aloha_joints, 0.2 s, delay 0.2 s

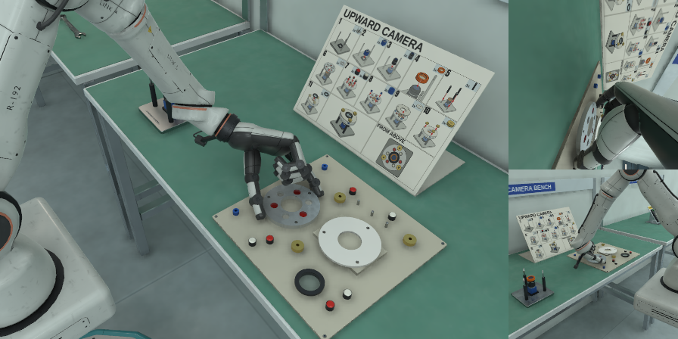R joints -13 35 117 -107 67 64, 596 -111 15, -19 -77 -61, 97 -25 1, 85, tips 20 -7 176, 21 137 178, 9 62 106, -14 57 93, -30 56 85. Torso joints 503. Camera 101 -565 720, 48 56 -68, 76 -65 0
[-0.230, 0.608, 2.037, -1.871, 1.170, 1.118, 0.63, 0.020, -0.007, 0.176, 0.021, 0.137, 0.178, 0.009, 0.062, 0.106, -0.014, 0.057, 0.093, -0.030, 0.056, 0.085, 0.503]

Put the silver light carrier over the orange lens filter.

[-0.230, 0.608, 2.038, -1.873, 1.171, 1.121, 0.49, 0.021, 0.008, 0.178, 0.021, 0.124, 0.180, 0.009, 0.062, 0.102, -0.015, 0.058, 0.090, -0.030, 0.056, 0.082, 0.503]
